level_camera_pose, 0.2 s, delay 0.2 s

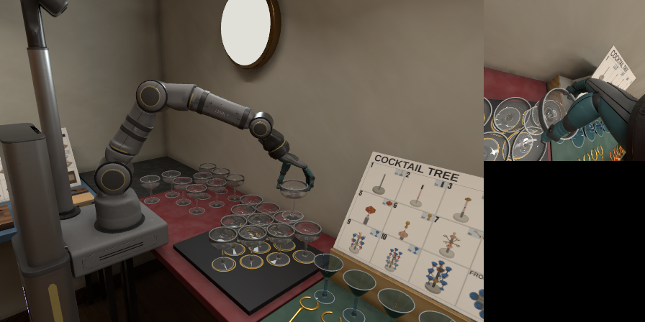R 164 377 922, 0 100 0, 100 0 0, 76, tips 13 -7 104, 18 81 105, 3 82 105. Base. Camera 1447, 0 31 95, 100 -2 0
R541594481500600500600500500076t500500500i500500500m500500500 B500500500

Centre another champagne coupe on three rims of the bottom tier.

R541597480500600499600500500062t501537501i499475499m500485499
